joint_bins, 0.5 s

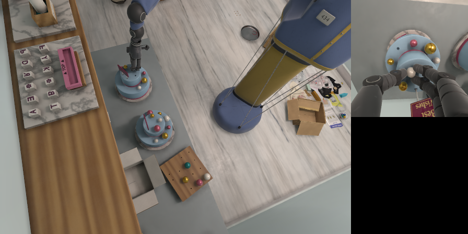R joints 56 80 -70 83 -62 -8 36, 685 -821 215, 23 -7 -97, 57 81 8, 10, tips 0 -17 175, 15 17 177, -15 14 176. Torso joints 936. Base. Camera 1157 -250 1262, -31 -13 -94, -57 82 7

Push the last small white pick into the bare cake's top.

128 128 129 128 127 128 128 0 128 132 126 128 127 128 128 123 126 128 128 128 128
